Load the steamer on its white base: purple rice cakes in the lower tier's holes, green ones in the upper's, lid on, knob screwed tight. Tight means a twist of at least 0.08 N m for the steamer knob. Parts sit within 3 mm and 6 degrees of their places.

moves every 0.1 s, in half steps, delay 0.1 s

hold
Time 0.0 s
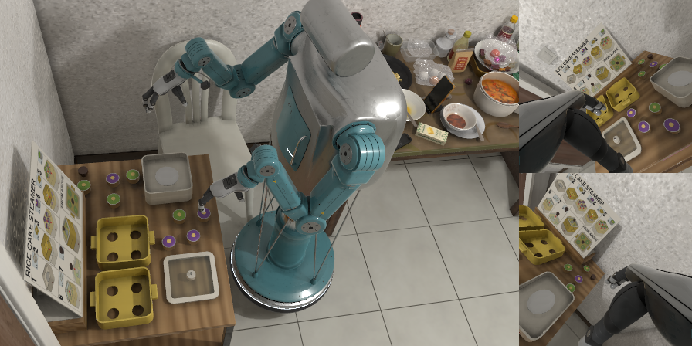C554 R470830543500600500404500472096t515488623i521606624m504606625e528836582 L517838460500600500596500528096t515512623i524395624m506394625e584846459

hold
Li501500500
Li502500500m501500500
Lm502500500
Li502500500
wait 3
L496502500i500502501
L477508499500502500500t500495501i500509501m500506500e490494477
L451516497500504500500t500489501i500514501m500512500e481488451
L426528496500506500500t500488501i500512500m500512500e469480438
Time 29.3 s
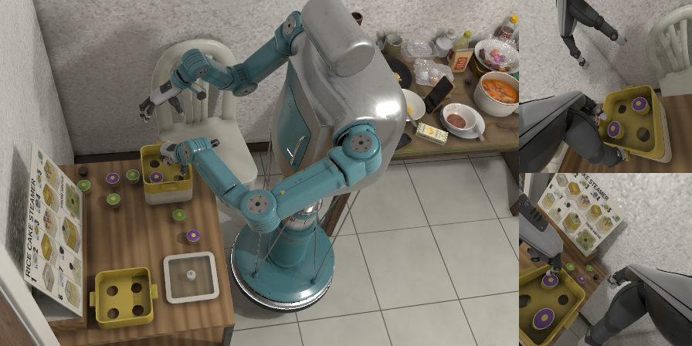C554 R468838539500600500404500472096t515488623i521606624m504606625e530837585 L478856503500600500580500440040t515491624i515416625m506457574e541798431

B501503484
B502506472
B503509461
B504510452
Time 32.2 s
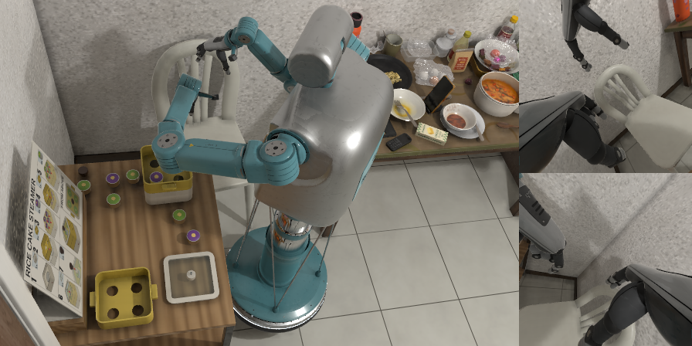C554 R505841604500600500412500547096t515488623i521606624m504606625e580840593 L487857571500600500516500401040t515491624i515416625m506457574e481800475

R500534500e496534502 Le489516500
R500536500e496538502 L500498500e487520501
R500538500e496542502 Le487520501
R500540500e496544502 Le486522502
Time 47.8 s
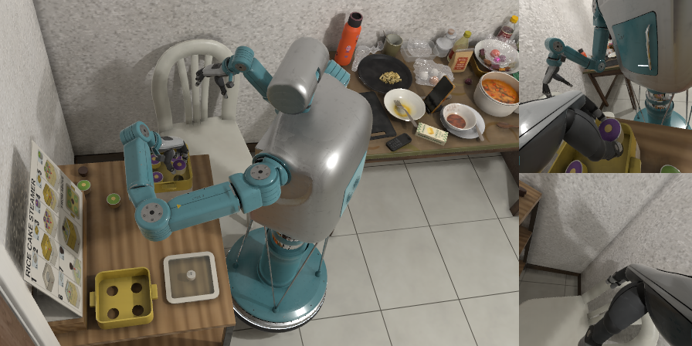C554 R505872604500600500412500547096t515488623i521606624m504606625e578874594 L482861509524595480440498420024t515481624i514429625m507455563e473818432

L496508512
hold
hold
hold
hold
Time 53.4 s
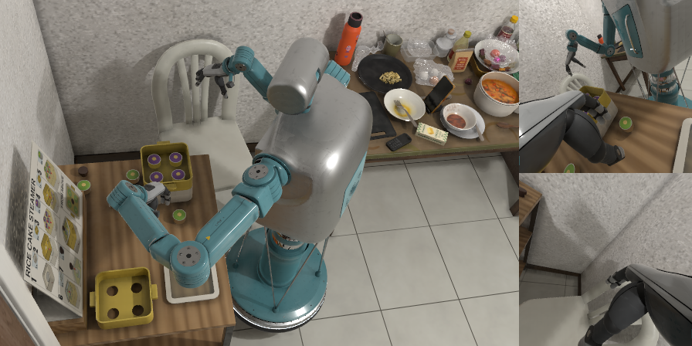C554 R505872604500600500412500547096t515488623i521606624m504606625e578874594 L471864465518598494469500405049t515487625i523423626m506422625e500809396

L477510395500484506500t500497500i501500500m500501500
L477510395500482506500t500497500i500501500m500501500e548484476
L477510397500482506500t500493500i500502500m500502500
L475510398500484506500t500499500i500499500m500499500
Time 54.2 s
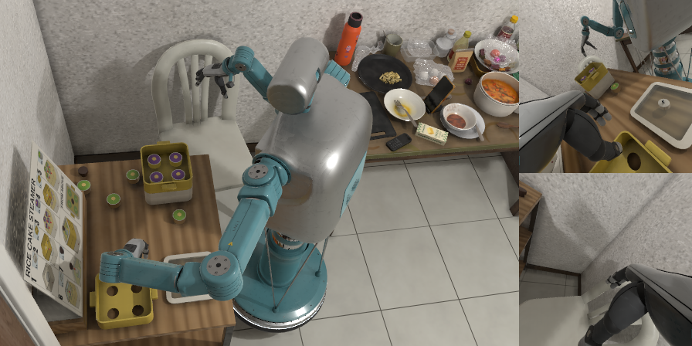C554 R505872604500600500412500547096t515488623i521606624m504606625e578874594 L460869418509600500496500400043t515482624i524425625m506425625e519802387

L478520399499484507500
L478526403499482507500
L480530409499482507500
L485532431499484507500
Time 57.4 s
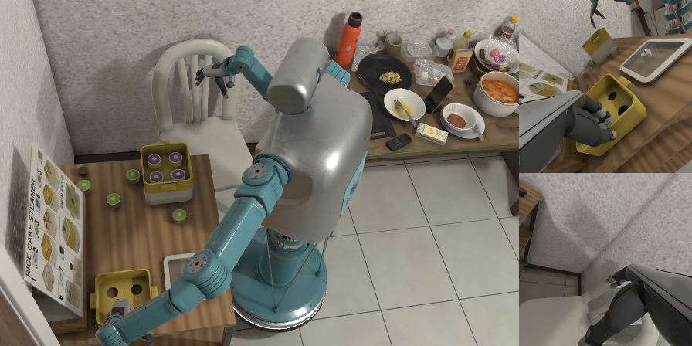C554 R505872604500600500412500547096t515488623i521606624m504606625e578874594 L454890388500600500517500402003t515459624i524440625m506442625e509809391

Lt502484494i499509498m499509497
Lm499508496
Lm499508496
Lt501485494m500508496
hold
L500500500500498500500t501493498i499503499m500504499
Lt500501500i500499500m499500500
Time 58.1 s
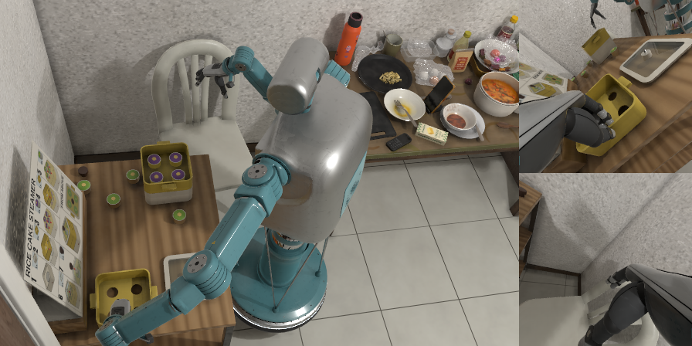C554 R505872604500600500412500547096t515488623i521606624m504606625e578874594 L454890388500600500518500402000t515457624i524443625m507443625e509809391

Lm499499500
L500500500t500501500i500498500m500498500
L500498500t500502500i500498500m500498500
Lt500503500i500496500m500497500
L500484500t500512500i500491500m500491500
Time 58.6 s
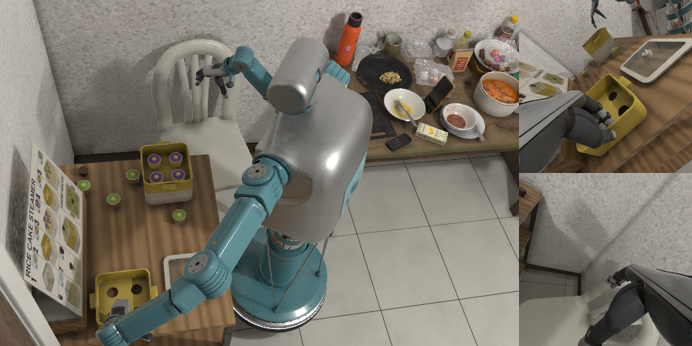C554 R505872604500600500412500547096t515488623i521606624m504606625e578874594 L454889388500600500518500402004t515460624i524441625m506441625e510809391

L500462500500496500500t500517500i500486500m500486500
L500452500500486500500t500519500i500485500m500485500
L501452502501472502500i500491500m500491500
L502454504501464502500e556476479
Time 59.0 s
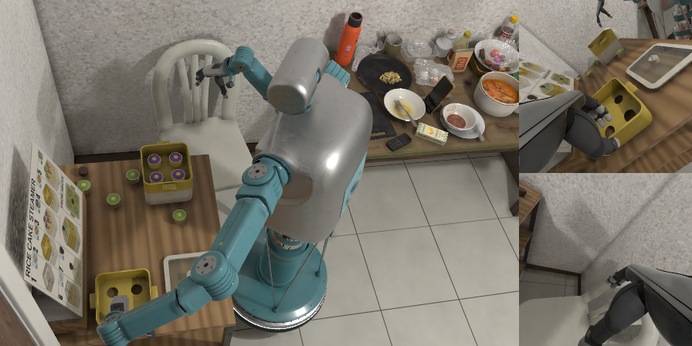C554 R505872604500600500412500547096t515488623i521606624m504606625e578874594 L454882388500600500525500403037t515478624i524426625m506426625e514806389

L503454503500462500500
L505452507500464500500
L508452510502464499500
L512454514502462499500
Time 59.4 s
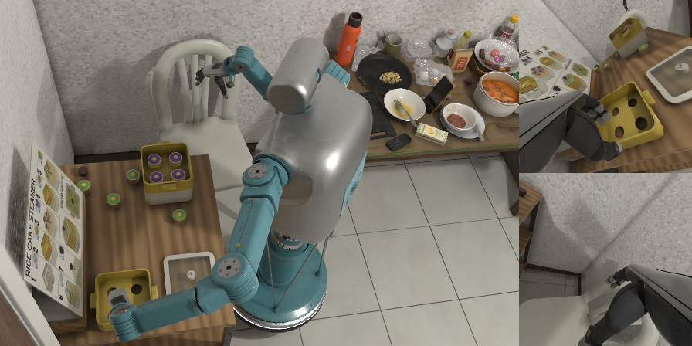C554 R505872604500600500412500547096t515488623i521606624m504606625e578874594 L454872389500600499551499414043t515482624i524424625m506424625e526800385

L515460520500462500500
L520468527501462502500
L524480533501462502500
L528494536502464499500
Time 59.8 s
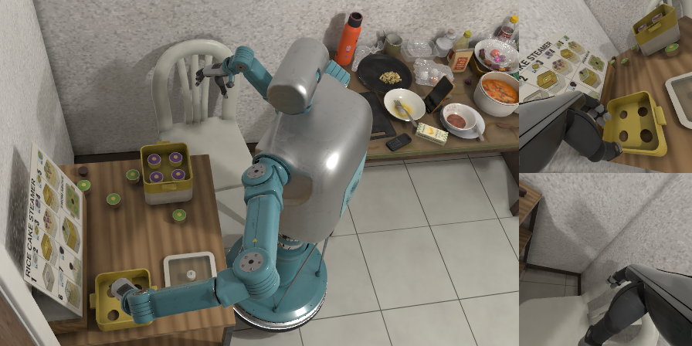C554 R505872604500600500412500547096t515488623i521606624m504606625e578874594 L458864394500600499573500432043t515482624i524424625m506424625e537791385

L528506536502464499500
L527518534500462500500
L527524534500462500500
L524528533501462502500
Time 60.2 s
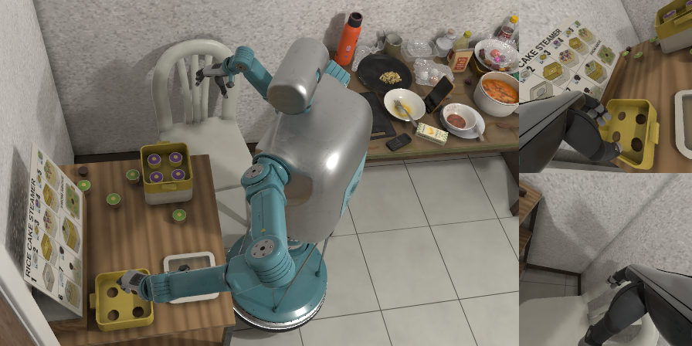C554 R505872604500600500412500547096t515488623i521606624m504606625e578874594 L464866401500600499589499455043t515482624i524424625m506424625e544780388

L521530530501464502500
L520532527500464500500
L517534526500462500500
L515532520500462500500
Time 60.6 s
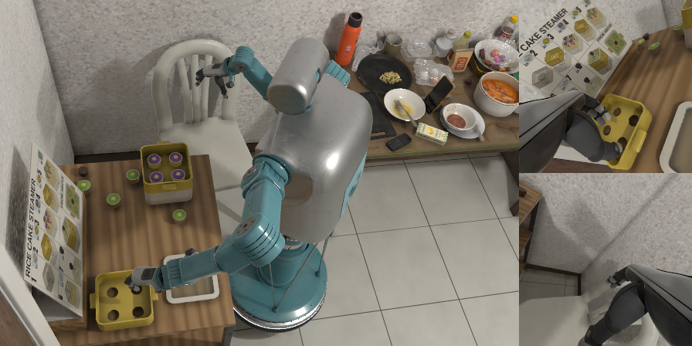C554 R505872604500600500412500547096t515488623i521606624m504606625e578874594 L469872408500600500598500481043t515482624i524424625m506424625e536768394

L512528514500462500500e412476544
L509524511500464500500e416488543
L506522509500466500500e428498536
L503516503500474500500e450502527
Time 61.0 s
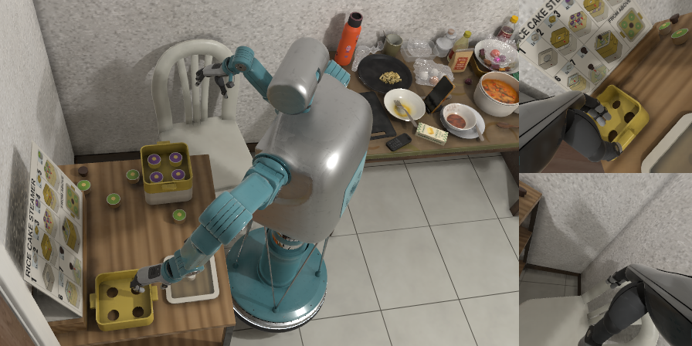C554 R505872604500600500412500547096t515488623i521606624m504606625e578874594 L471878411500600500600500509043t515482624i524424625m506424625e517762404

L503508501500486500500e470502517
Le487500510
hold
hold
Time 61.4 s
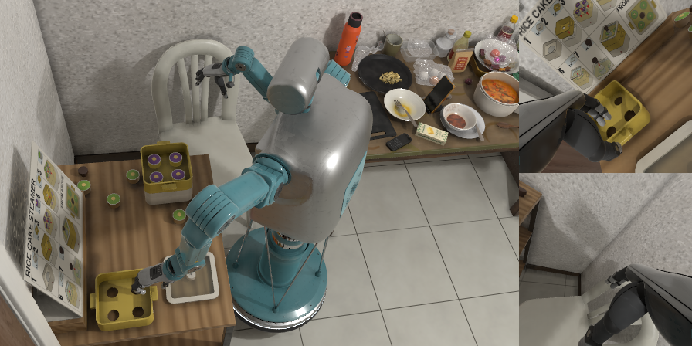C554 R505872604500600500412500547096t515488623i521606624m504606625e578874594 L471880412500600500598500518043t515482624i524424625m506424625e509762408

hold
L500500500
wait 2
L500522500t500497500i500503500m500504500e480520498
L500544500t500495500i500505500m500505500e463540494
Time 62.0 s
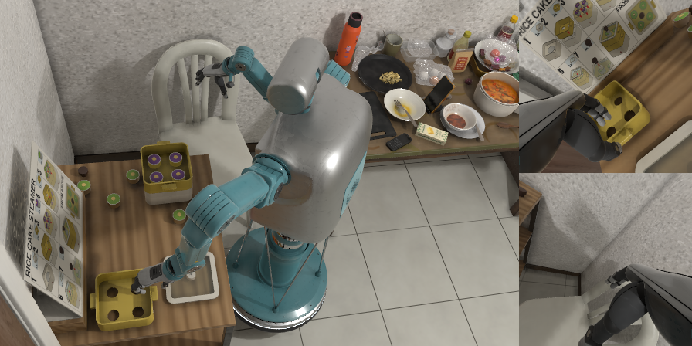C554 R505872604500600500412500547096t515488623i521606624m504606625e578874594 L471881412500600500598500518042t515482624i524425625m506425625e508764408

L500546500t500495500m500505500
L500534500t500496500i500504500m500505500
L500520500t500496500i500504500m500505500
L501512502i500504500m500505500
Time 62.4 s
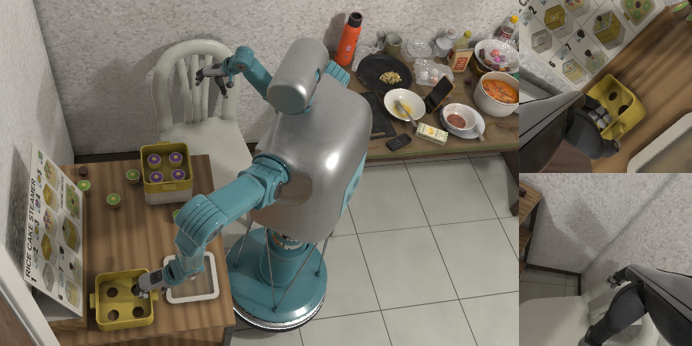C554 R505872604500600500412500547096t515488623i521606624m504606625e577874594 L471889412500600500598500518031t515477624i524430625m506431625e504770406

Lt500496500i500504500m500505500
L500502500t500496500i500504500m500505500
Lt500496500i500504500m500505500
Lt500496500i500504500m500501500
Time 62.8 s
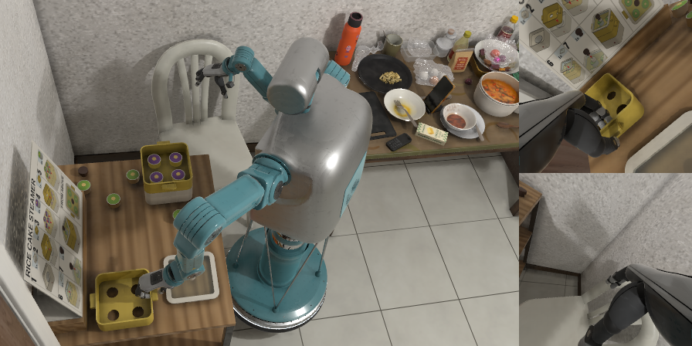C554 R505872604500600500412500547096t515488623i521606624m504606625e577874594 L471890412500600500598500518021t515472624i524435625m506437626e503772405

Lt500499500i500504500
Lt500501500i500504500
Lt500497499i500501500m500503499
Lt501489498i499503499m500506498
Lt501482495i499506498m500509497
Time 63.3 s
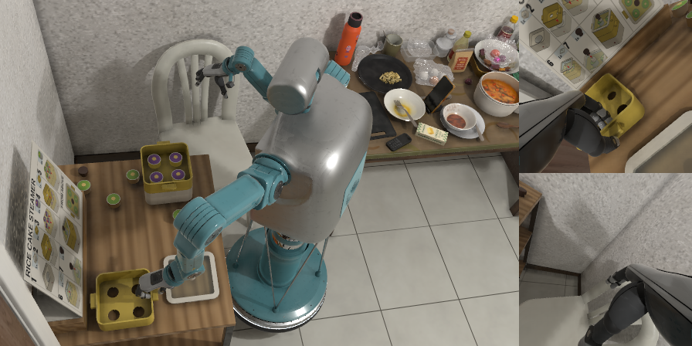C554 R505872604500600500412500547096t515488623i521606624m504606625e577874594 L471890412500600500598500518019t515472624i524438626m506438626e503772405

Lt501482495
L500498500499500503500i499508497m500510496
L502488499497500514500t501483495
L503476501496502523500
L499462507497506519500
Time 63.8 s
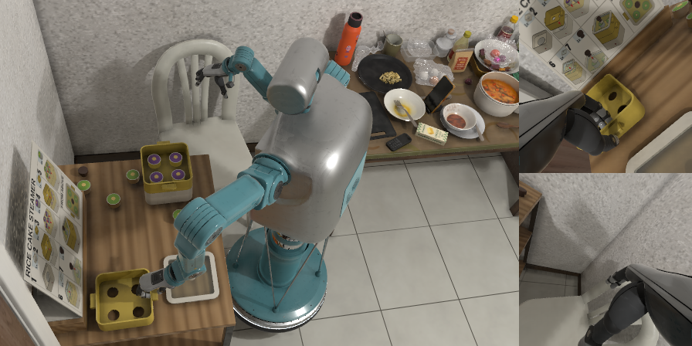C554 R505872604500600500412500547096t515488623i521606624m504606625e577874594 L471889412496600499598504518016t515470624i524438625m507438626e504772405

L491450515499514507500
L482440525499524503500
L478436535501532502500
L476434547500536500500
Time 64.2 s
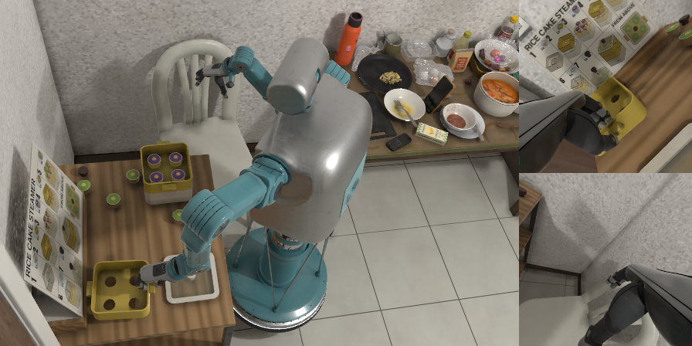C554 R505872604500600500412500547096t515488623i521606624m504606625e577874594 L469877416488599499599512505016t516469624i524438625m507438626e509761409

L476434553500536500500
L477438559500536500500
L479442565501536502500
L483448570501536502500
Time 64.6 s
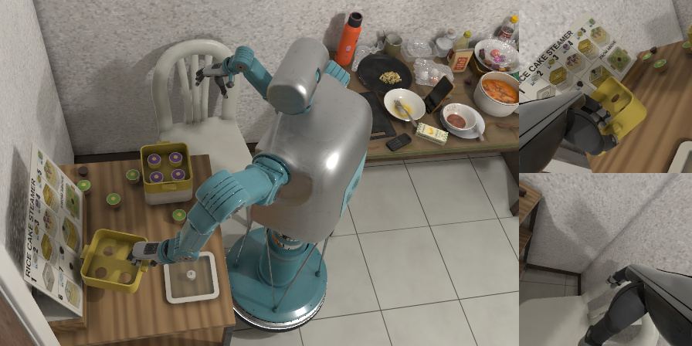C554 R505872604500600500412500547096t515488623i521606624m504606625e577874594 L464865426489599502598511481016t515469624i524438625m507438626e516753413

L485454575503536501500
L489460580503538501500
L495466582503536501500
L499472582500536500500
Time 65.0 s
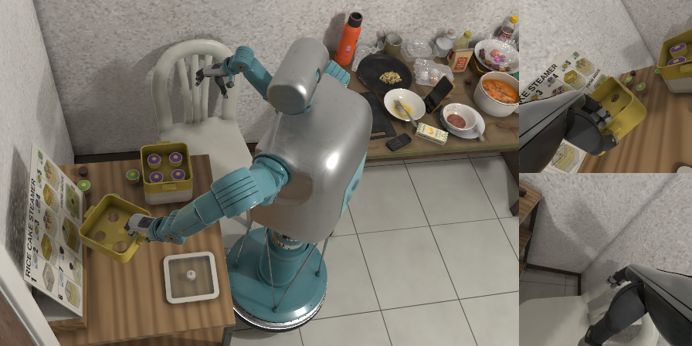C554 R505872604500600500412500547096t515488623i521606624m504606625e577874594 L461855442489599505589512455016t515469624i524438625m507438626e523751413

L501478586500536500500
L506486588503536501500
L512492588503536501500t502484495m499511495
L517496588503538501500
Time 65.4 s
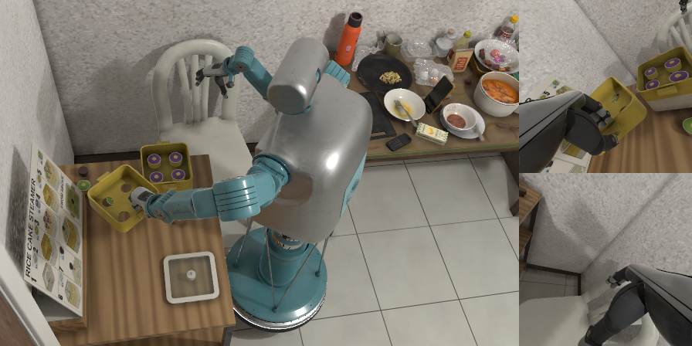C554 R505872604500600500412500547096t515488623i521606624m504606625e577874594 L462850463491599507572511431016t515469624i524438625m507438626e519754411

L519500589503538501500
L524504585503536501500
L530508583502536499500
L534512579502536499500
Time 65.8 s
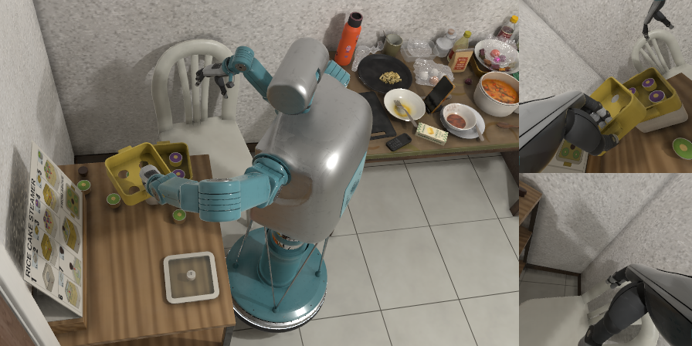C554 R505872604500600500412500547096t515488623i521606624m504606625e577874594 L466851479493599509553511416016t516469624i524438625m507438626e512756413

L538514571503536501500
L536514557502534499500e454540499
L529512540502532499500e463558474
L517506521504520500500e478548472
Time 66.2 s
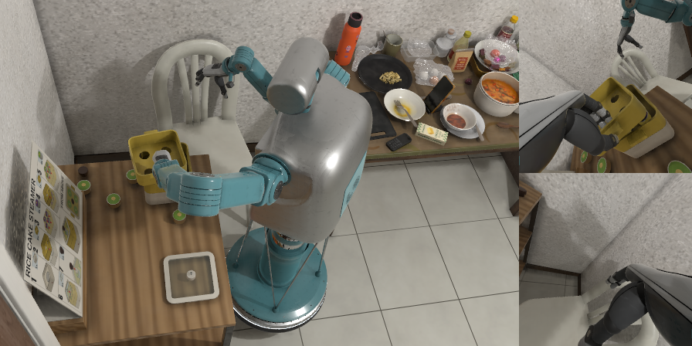C554 R505872604500600500412500547096t515488623i521606624m504606625e577874594 L473853494496599510529511405016t516469624i524438625m507438626e501761416

L507502508503510501500e491528484
L503500503e497512493
L501500502502500499500e498506496
hold
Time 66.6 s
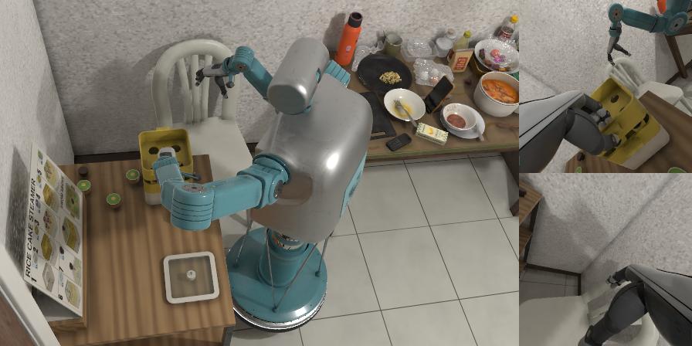C554 R505872604500600500412500547096t515488623i521606624m504606625e578874594 L476854497497599511519511402016t516469624i524437625m507438626e498767413

hold
hold
L501508497503500503500
L502516495
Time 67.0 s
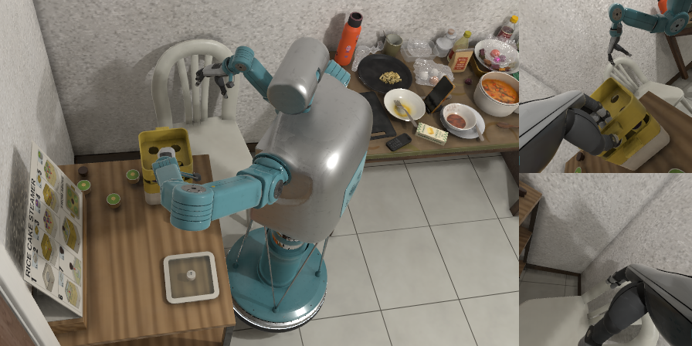C554 R505872604500600500412500547096t515488623i521606624m504606625e578874594 L475854497498599512519512403016t516469624i524437625m507438626e498767413

L503516497502502504500
L502516499501502502500
L500514500
L499512498
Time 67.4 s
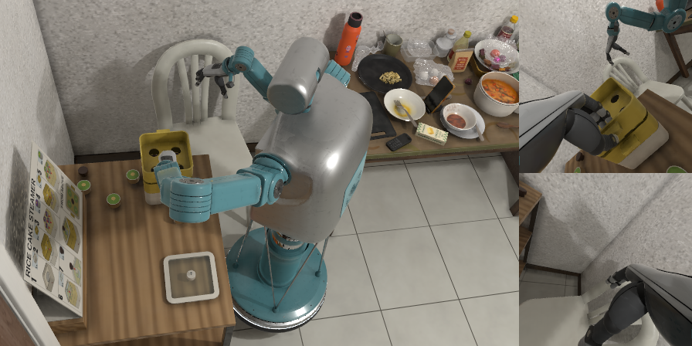C554 R505872604500600500412500547096t515488623i521606624m504606625e578874594 L476858497496599513518513403016t516469624i524437625m507438626e496765417

L500508500
hold
L500502500
hold
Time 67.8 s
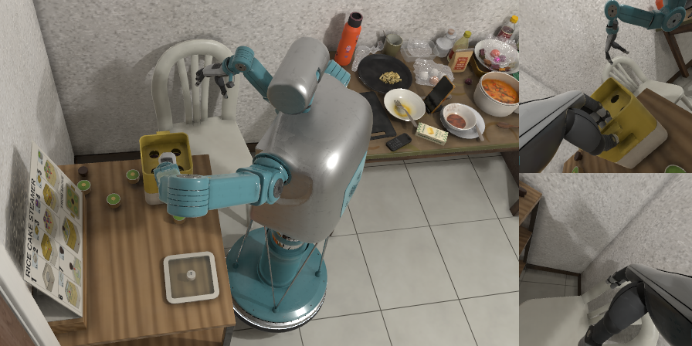C554 R505872604500600500412500547096t515488623i521606624m504606625e578874594 L476860496496599513518513403016t516469624i524437625m507438626e495764419

Lm498512494
hold
hold
L500500500
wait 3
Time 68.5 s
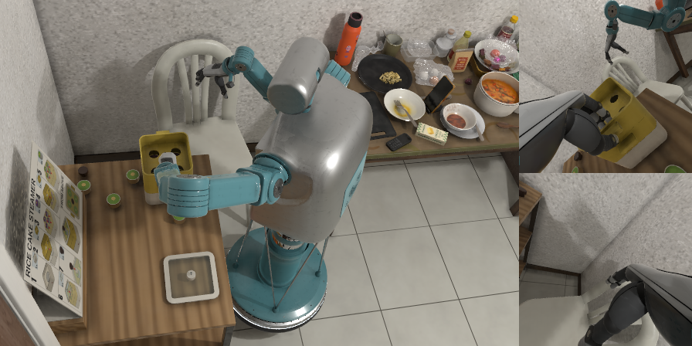C554 R505872604500600500412500547096t515488623i521606624m504606625e578874594 L476860496496599513518513403016t516469624i524438625m505438626e495764419

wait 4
L500500500500498500500t501489497i499506498m500508496
L498502501t500497499i500502499m500502499
Lt500501500i500499500m500499500
Lt500501500i500499500m500499500
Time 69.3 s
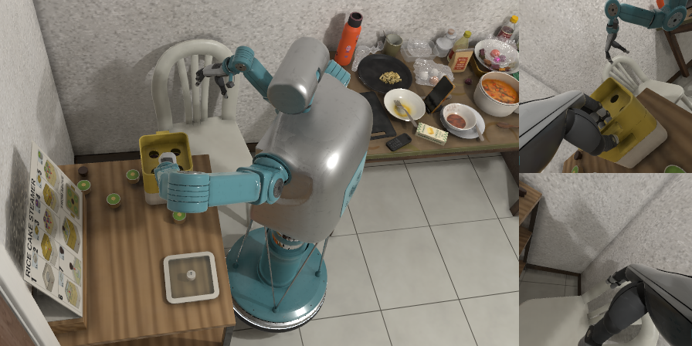C554 R505872604500600500412500547096t515488623i521606624m504606625e578874594 L476860497496599512519513403018t516470624i524437625m505437626e495763420

L499498498t500502500i500498500m500498500
L500494500t500502500i500498500m500498500
L500472500t500506500i500493500m500492499
L500456500500502500500t500508500i500493500m500492499
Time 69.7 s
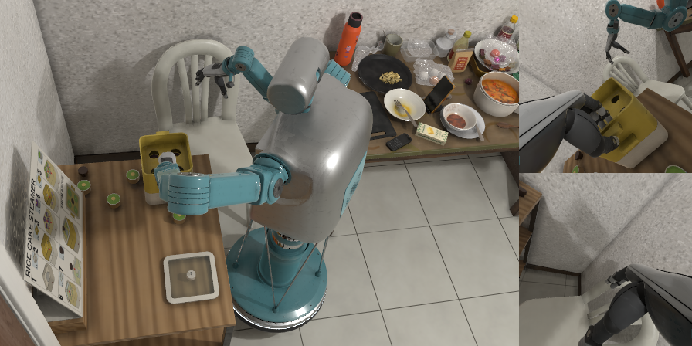C554 R505872604500600500412500547096t515488623i521606624m504606625e578874594 L476857497496599513519513403024t516473624i524433625m505433626e497765416

L502466499t500506500
Lm501497500
Lm501499500
Li499499500
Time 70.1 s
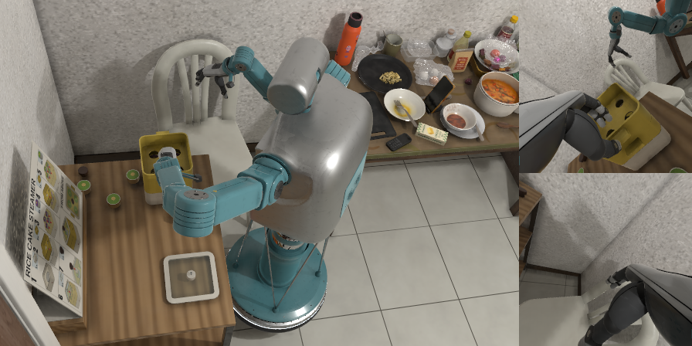C554 R505872604500600500412500547096t515488623i521606624m504606625e578874594 L476853496496599513518513403036t515479624i524428625m506427625e499769410

hold
L500500500t500504501i499495501m500504498
Lt499514502i497484502m499517487
Lt500522501i495475501m499529467
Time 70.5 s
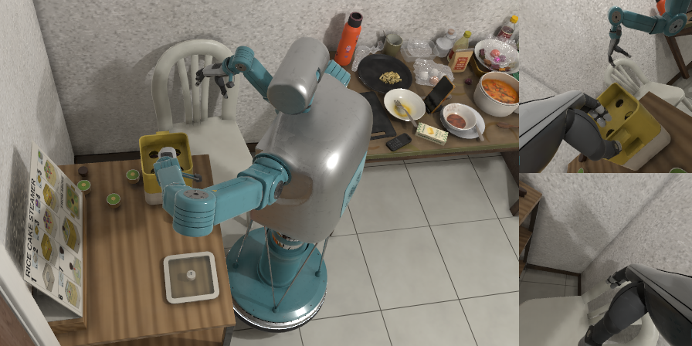C554 R505872604500600500412500547096t515488623i521606624m504606625e578874594 L476853497496599513518513403039t515481625i523425626m506429624e499769410

Lt500528498i494477498m500524458
Lt500521497i494482496m501512464
Lm501503484
Lt500505499m500501494
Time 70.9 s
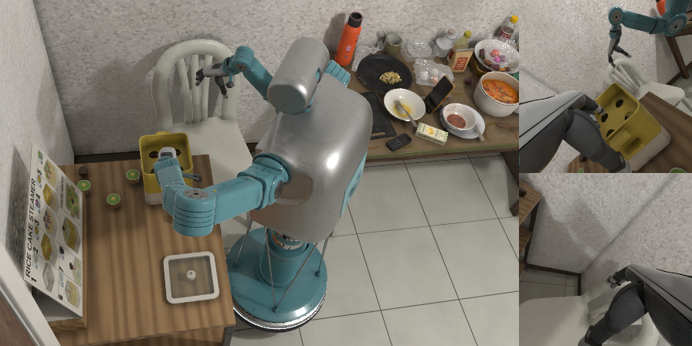C554 R505872604500600500412500547096t515488623i521606624m504606625e578874594 L476853497496599513518513403066t515509624i516399625m506457579e499769410

Lm500499497
Lm500499497
hold
L495498498
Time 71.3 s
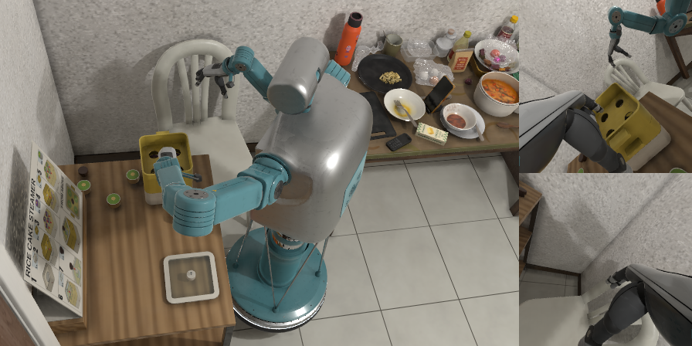C554 R505872604500600500412500547096t515488623i521606624m504606625e578874594 L476853497496599513518513403071t515512623i515395624m506456575e499769410

L483496494501496502500
L463492485502492506500
L443488476502488510500
L425486466500486511500
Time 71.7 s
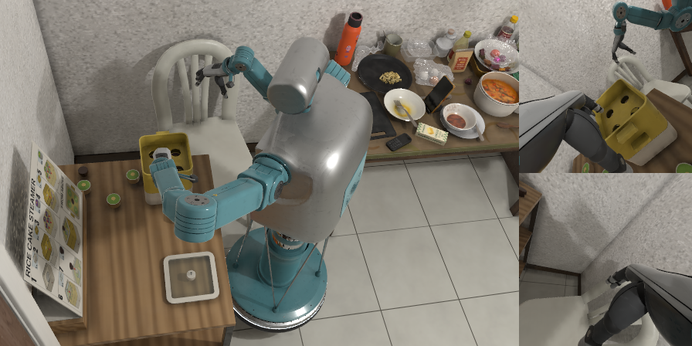C554 R505872604500600500412500547096t515488623i521606624m504606625e578874594 L470852494493599513522515403072t515512623i515395624m506456575e500771408

L410486455500482511500e512552461
L401488443502480510500e512570456
L398494431500478506500e511578459
L403504427499476503500e504588468
